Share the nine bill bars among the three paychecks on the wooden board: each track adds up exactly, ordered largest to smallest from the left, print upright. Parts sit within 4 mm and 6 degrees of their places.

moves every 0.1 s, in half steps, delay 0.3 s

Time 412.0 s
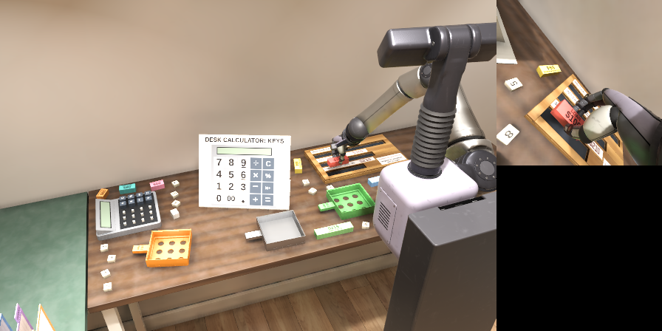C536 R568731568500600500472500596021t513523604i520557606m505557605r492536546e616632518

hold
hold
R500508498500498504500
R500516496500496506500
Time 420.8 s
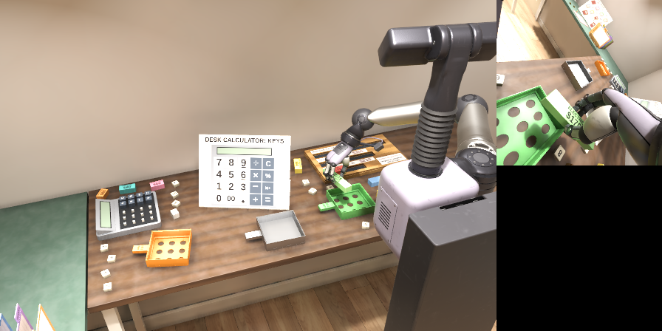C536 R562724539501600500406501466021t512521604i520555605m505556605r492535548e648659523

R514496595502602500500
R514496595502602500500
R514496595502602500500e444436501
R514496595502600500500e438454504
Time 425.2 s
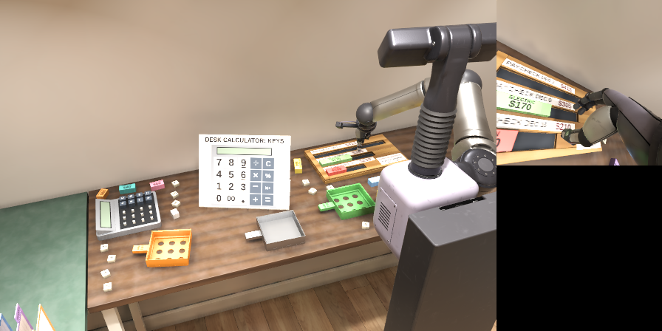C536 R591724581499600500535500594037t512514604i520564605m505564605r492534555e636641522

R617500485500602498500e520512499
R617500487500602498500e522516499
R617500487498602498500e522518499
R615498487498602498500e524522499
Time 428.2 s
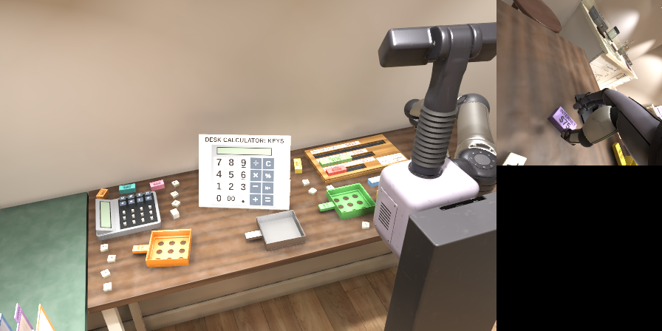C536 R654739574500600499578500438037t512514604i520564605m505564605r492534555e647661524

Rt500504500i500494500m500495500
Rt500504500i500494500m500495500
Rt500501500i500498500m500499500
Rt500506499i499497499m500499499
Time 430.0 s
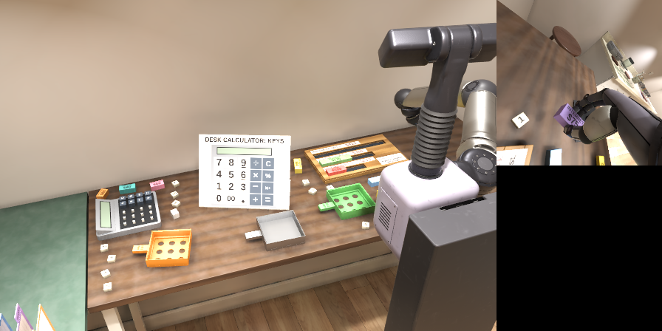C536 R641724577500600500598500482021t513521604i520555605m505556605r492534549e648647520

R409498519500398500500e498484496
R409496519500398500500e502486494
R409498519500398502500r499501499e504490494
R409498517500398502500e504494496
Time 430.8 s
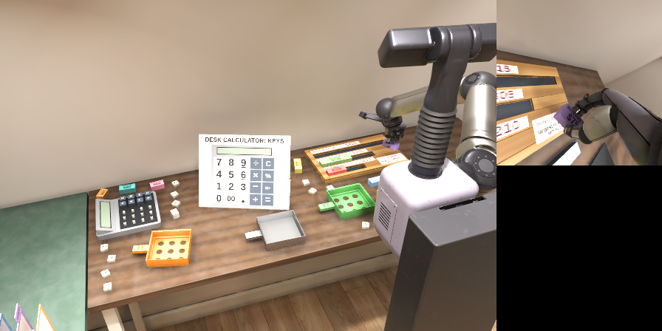C536 R615724584500600499564501576021t513521604i520555605m505556605r491536547e647642519

R413504517500402502500
R421516515500412502500
R435534514502426500500e487536515
R451548511502446500500e483540517
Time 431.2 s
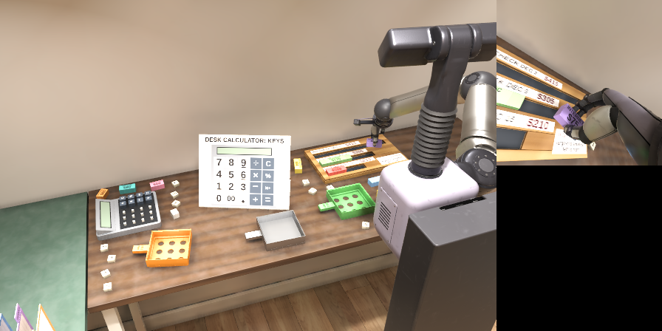C536 R601724587500600500514500599021t513521604i520555605m505556605r491536547e646642520

R472552506502468502500
R486542501
R494526500
R498512498500498500500
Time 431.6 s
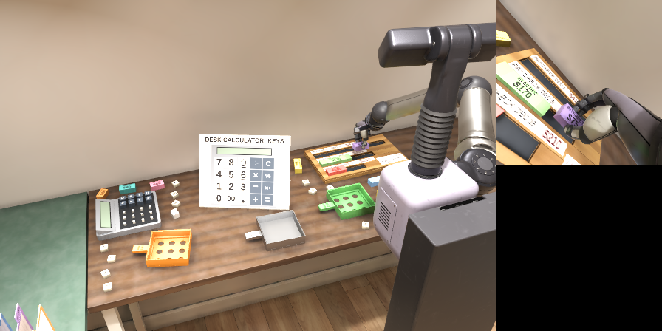C536 R590731590500600500473500596021t513521604i520555605m505556605r491536547e643648522

hold
hold
hold
hold
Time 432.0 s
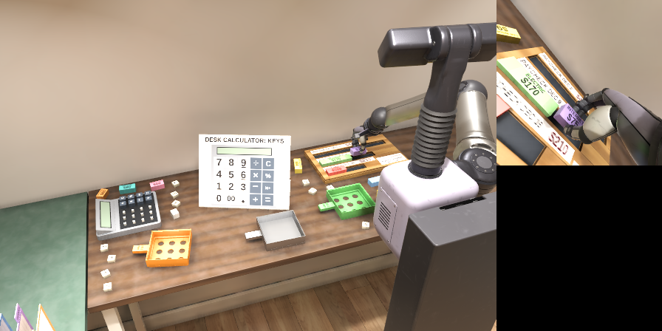C536 R590734590500600500471500596021t513521604i520555605m505556605r491536547e643650523

R498504500500502500500
R496512502500504498500
R496520502
R498522500
R498522500502502500500i500494499
R498520498
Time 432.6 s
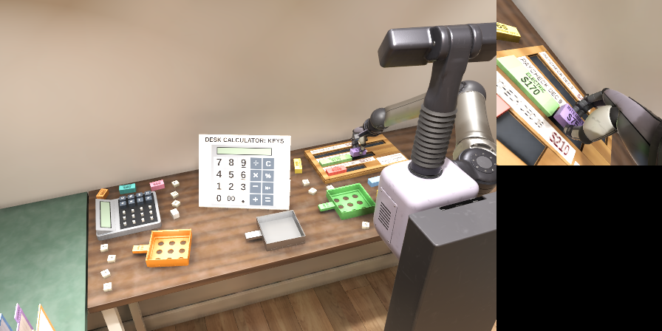C536 R590736590500600500472501596021t513521604i520555605m505556605r491536547e641651524

R496516496
R494512496
hold
hold
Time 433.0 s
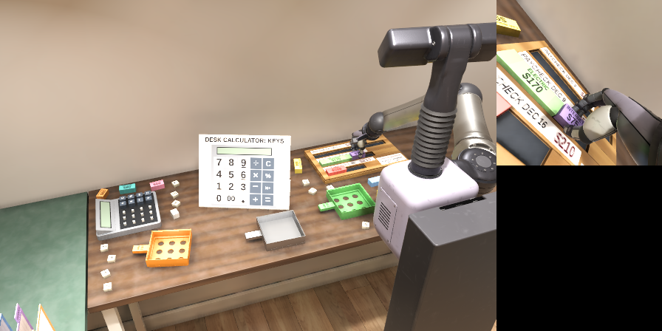C536 R589739590500600500473500596021t513521604i520555606m506556605r491536547e640652524

hold
Rt501509498i499496499m499496498
R498498498t500503500i500499500m500498500
R498496498t500499500i500501500m500501500
R498490498t500498500i500502500m500502500
R500470498t500497500i500503500m500504500
R504446494t500496500i500504500m500505500
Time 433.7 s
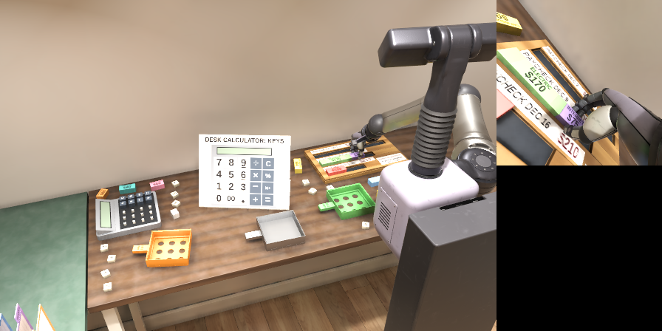C536 R589740590500600500473500596023t512520605i520556606m505556605r491536547e640653525

R524420473t500495500i500508500m500507500r500499504
R545410449i500506500m500505500r501498505e581444457
R575424418498498500500r501498507e614452439
R592450397498496500500e631474425
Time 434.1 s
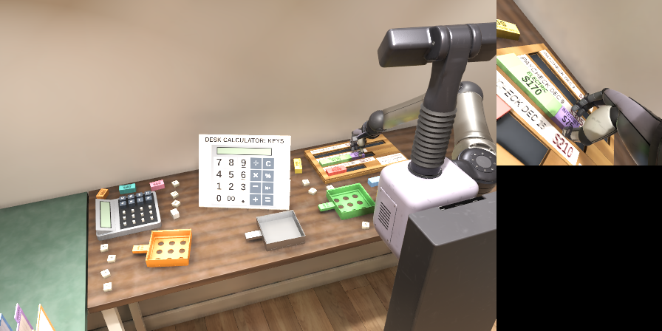C536 R590734589500600500473500596032t512516605i521561606m505562605r491535547e642649523

R599480388t501500500r500500503e637500416
R595504389500496500500r500500502e629524413
R576528406500496500500
R556544427
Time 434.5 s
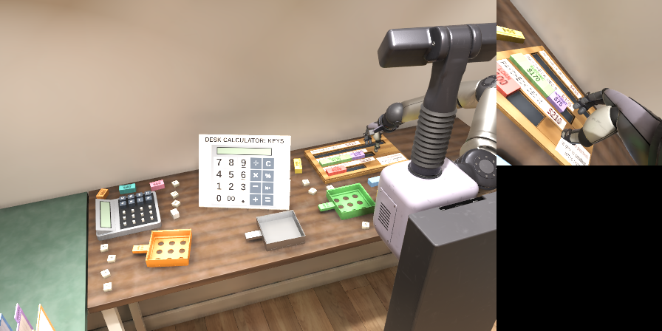C536 R603724576500600500472500596038t512514605i521564606m505565605r492534554e661643512

R533550454
R515546475
R505532488
R500518496
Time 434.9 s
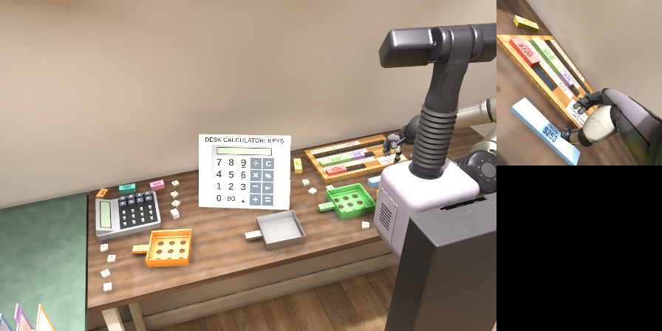C536 R613728564500600501470499596038t513514605i521564606m505565605r492533555e673648504

hold
hold
hold
hold
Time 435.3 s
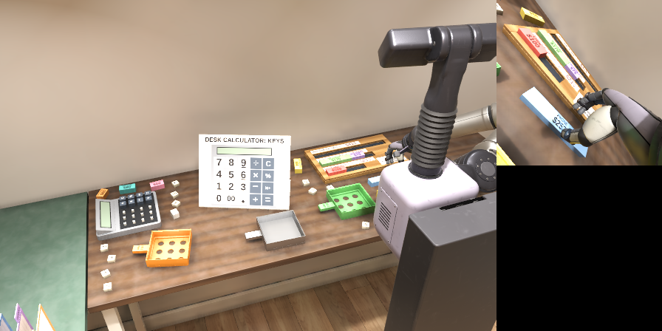C536 R615734562500600500470500595037t513514605i521564606m505565605r492533555e675651503

hold
hold
R498500500
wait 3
R498524498
R498548498500498500500
R498558498
R498550498t500505500i499494500m500495500
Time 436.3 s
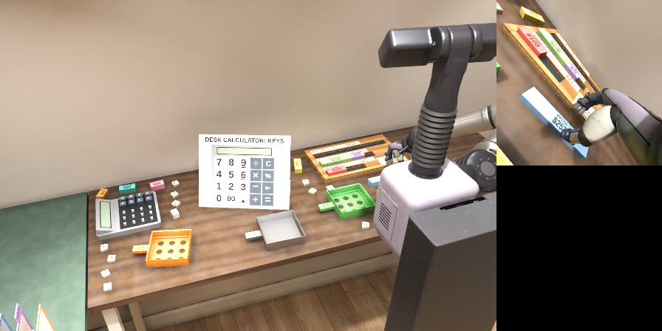C536 R615734562500600500470500595037t513514605i521564606m505565605r492533555e675651503

R498534498500498502500i499493500
R498522496t500505500i500493500m500494500
Rt500505500i500493500m500494500
R500504498500500500500t500504500i500493500m500494500
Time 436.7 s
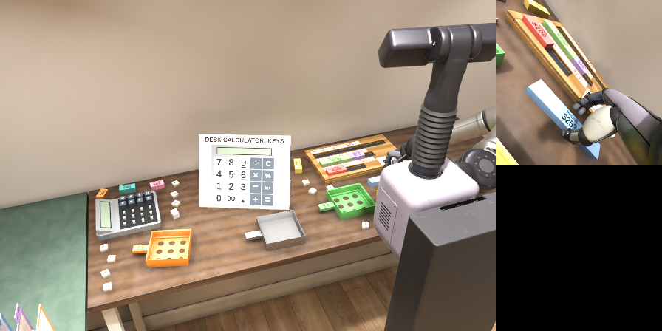C536 R614743562500600500469500595031t513517605i520560606m505561606r492533555e673655506

Rt500505500m500494500
Rt500502499i500496499m500499499
Rt500508498i499495498m500498498r500500499
Rt501512497i499493498m500496498r500500497
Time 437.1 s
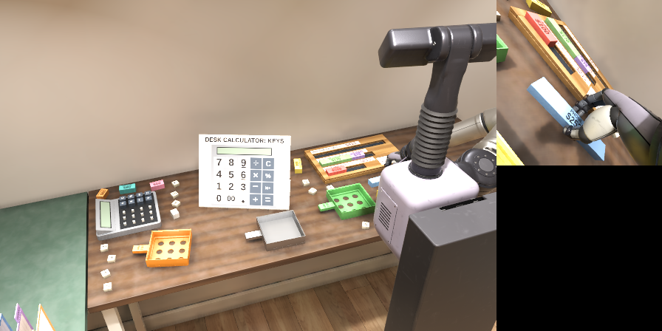C536 R614744562499600500469500595022t513520605i520555607m505555606r492533555e673655506

R498494500t501514497i499493498
R498468500m500495499
R494436504i499492498r500500498
R475402519r500500498
R448384539
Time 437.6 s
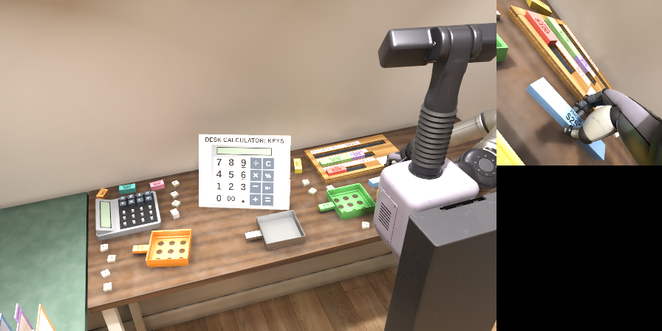C536 R615743562500600500469500595021t513521605i520554606m506555605r492533553e673655506

R418402569m499495498r500500498
R390434594500502500500
R371466609r500500498
R361486614500502500500
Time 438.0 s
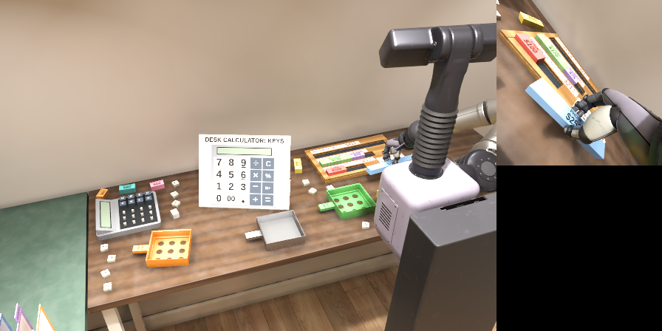C536 R611730566499600500469500595021t513521605i521554606m506555606r492533551e672649505

R359496614e344524571
R364506606r500501499e350550559
R385526589502502502500e373568545
R410542569
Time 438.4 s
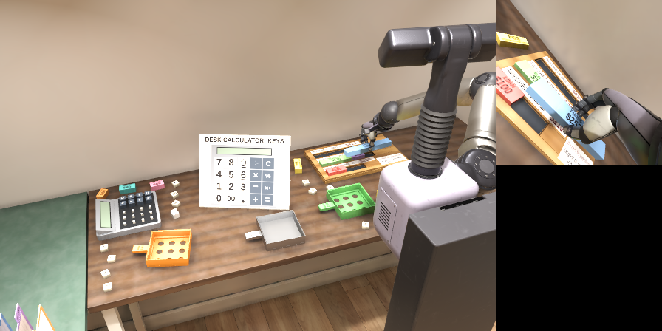C536 R589724585501600499470501595021t513521605i521554606m505555605r492533549e645642520

R443552543
R471550522t502513497r500501499
R490536507
R498518502
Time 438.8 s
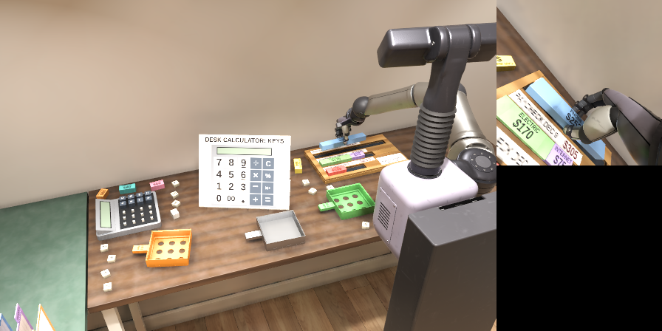C536 R573730598500600499471501596021t513521605i521554606m505555605r492534548e627653526

hold
hold
hold
R496500500500502500500
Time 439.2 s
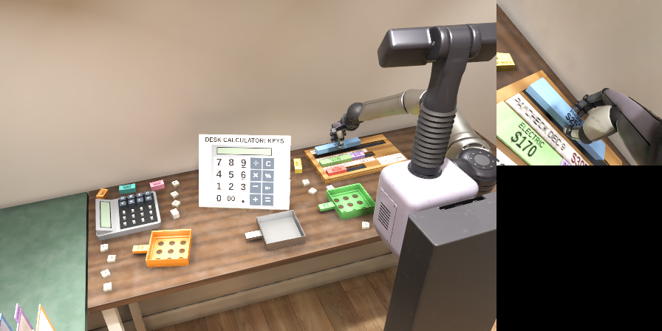C536 R572734599500600500471500596021t513521605i521554606m505555605r492535547e624656527

R496502502500504500500
R494506502500506500500
R496512502
R498518500
R498520498
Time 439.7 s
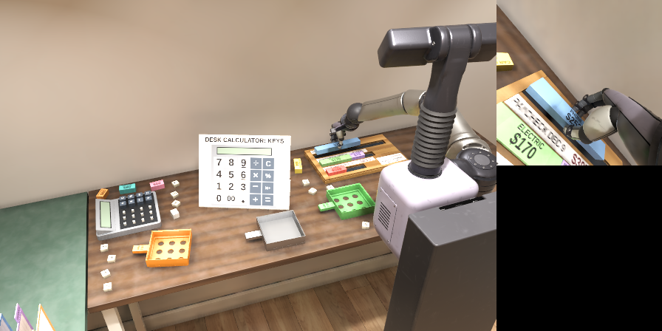C536 R572735600499600500472500596021t513521605i521554606m505555605r492535547e623657527

R498520498
R498518498
R496516496
R496512496
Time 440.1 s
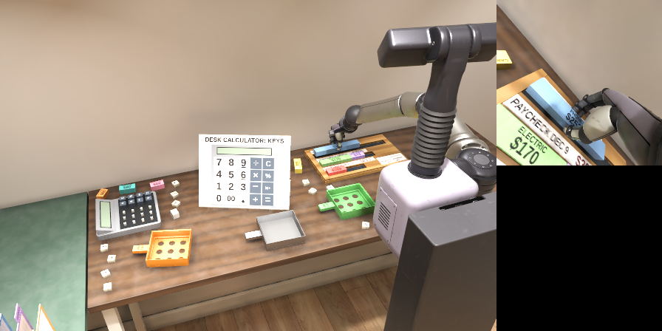C536 R571738600499600500474500596021t513521605i521554606m505555605r492535547e622659527

R494512496
hold
hold
hold
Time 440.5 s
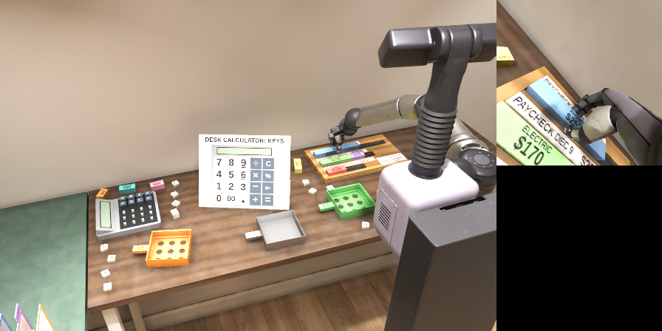C536 R571740600499600500474500596021t513520605i521554606m505555605r492535547e621661527

Rt502510498i499495498m500497499r500501500
R498498498t501503500i500498500m500499500r500501500
Rt500499500i500501500m500501500r500499500
R498492498t500498500i500502500m500502500r500499500
R498470498t500497500i500504500m500504500
R500440496t500496500i500504500m500505500
R505400486500496500500t500494500i500510500m500507500r500499504e536440494
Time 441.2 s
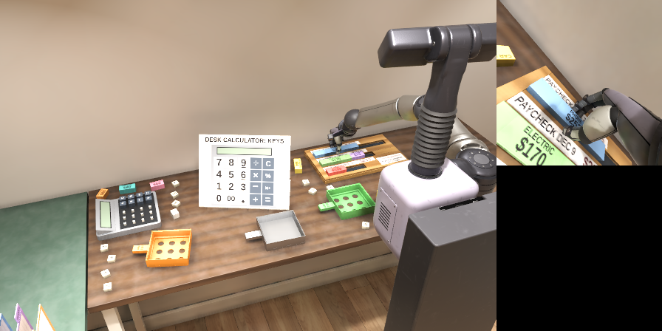C536 R571740600499600500474500596024t513518605i520554606m505556605r492535547e621661527

R508370474500492500500t500497500i500507500e555420485
R511352457500484500500t500499499i500505499r500499506e572410476
R513346441500478500500r500500505e580408467
R516346427500472498500t500501500m500501500e587416459
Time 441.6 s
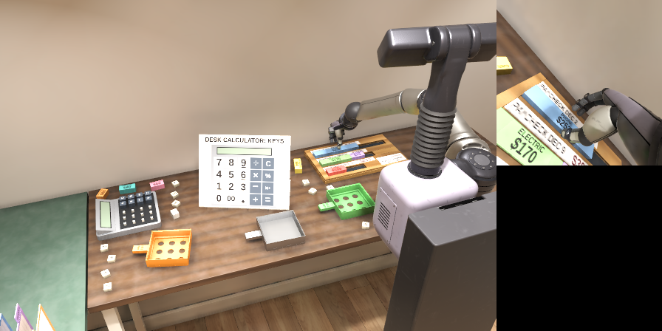C536 R571731599499600500473500596035t513514605i520562606m505562605r492534549e623656527

R517348421500470498500
R517352419500470498500
R517362421500470500500
R514378429498474500500
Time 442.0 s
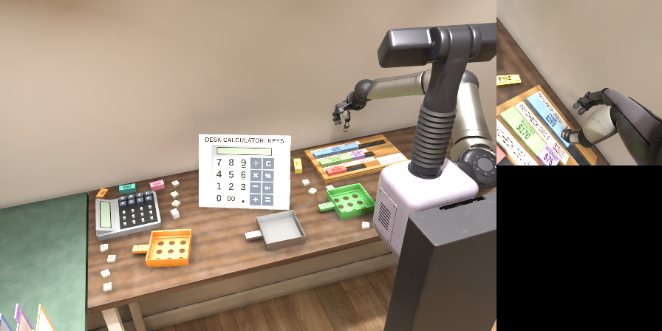C536 R574707591500600500462500592038t513514604i520565605m505564605r492534555e635642522

R512396439498476500500e550476467
R509418452498482500500e537486476
R506440466498486498500
R503464480
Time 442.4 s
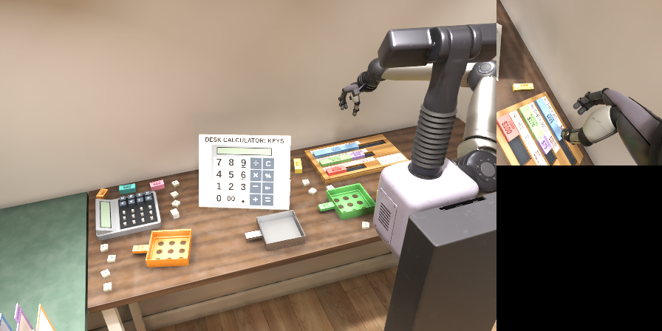C536 R576686579500600501448499586037t513514605i520565605m505564605r492534555e647632515

hold
R498494494500498500500
hold
hold
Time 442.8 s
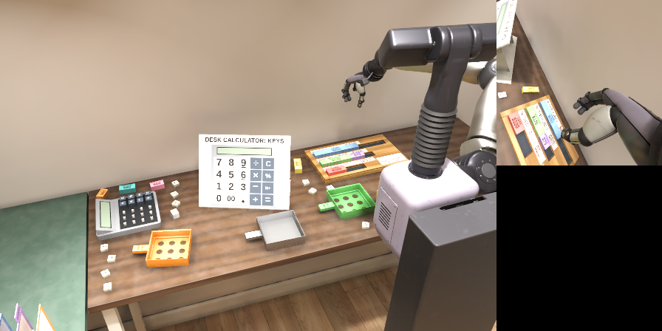C536 R577677574500600500442500582037t513514605i520565605m505564605r492534555e652630511

hold
B501502502
R498498498 B505507507
B510514514
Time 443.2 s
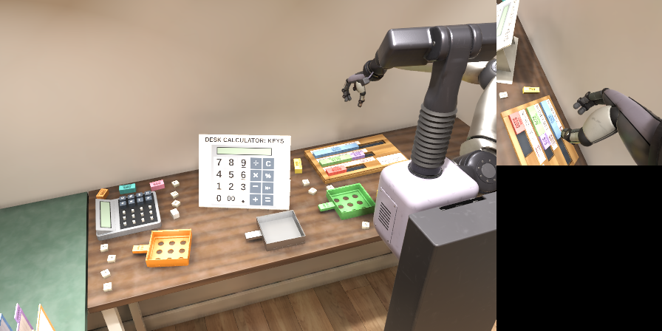C536 R577677574500600500442500581037t513514605i520565605m505564605r492534555e652630511

B515521522
B519528529
B524535536
B528541543
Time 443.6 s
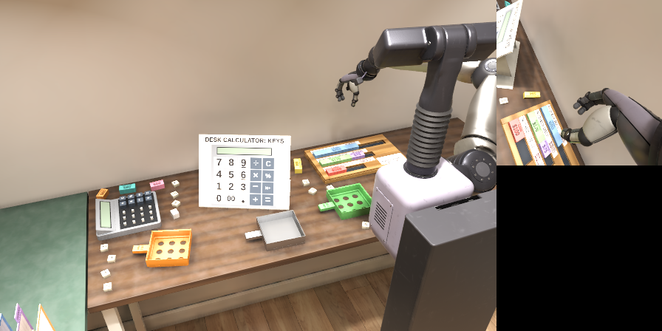C536 R569676574500600500440500580037t513514605i520565605m505564605r492534555e647630513

B531546548
B533551552
B535555556
B537558559
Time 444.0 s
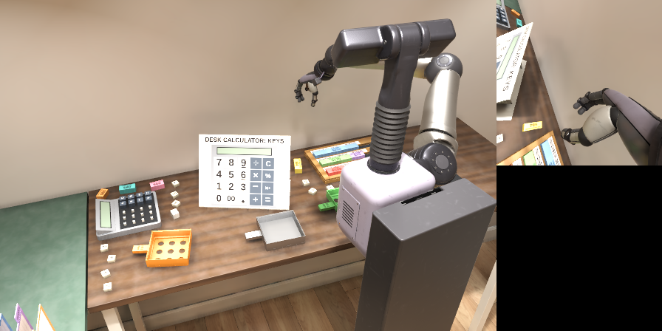C536 R534676576500600500431500572037t513514605i520565605m505564605r492534555e621630523

R498498496 B538559561
B539560562
B538560561
B538559560
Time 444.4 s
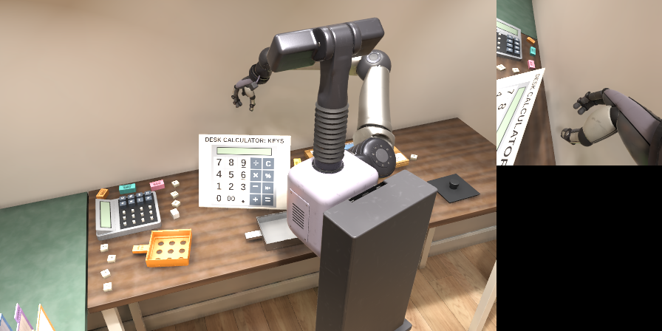C536 R476677570500600500418500558037t513514605i520565605m505564605r492534555e567630535

B536556558
B534553555
B532549550
B529544545
